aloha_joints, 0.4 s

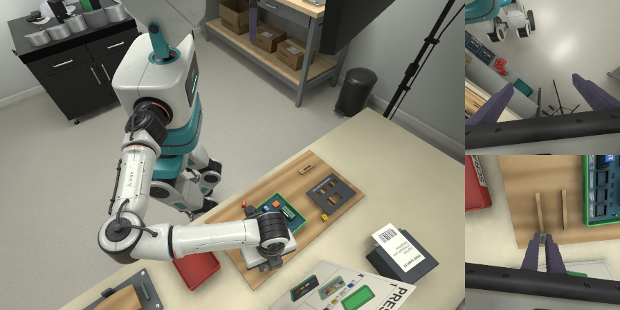R joints 107 86 -109 96 -89 89 -104, 387 -521 897, -1 -1 -100, 91 40 -1, 13. L joints -9 139 39 101 -38 98 -143, 347 271 1195, 0 0 -100, 0 100 0, 128. Torso joints 335. Base. Camera 342 -722 1662, -7 62 -78, 100 5 -5
[-0.158, 2.418, 0.683, 1.762, -0.660, 1.717, -2.503, 1.00, 1.865, 1.501, -1.895, 1.668, -1.558, 1.549, -1.822, 0.10, 0.335, 0.000, 0.000, 0.000]

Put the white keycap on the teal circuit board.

[-0.158, 2.413, 0.680, 1.772, -0.664, 1.709, -2.500, 1.00, 1.971, 1.476, -1.859, 1.700, -1.523, 1.681, -1.437, 0.05, 0.338, 0.000, 0.000, 0.000]
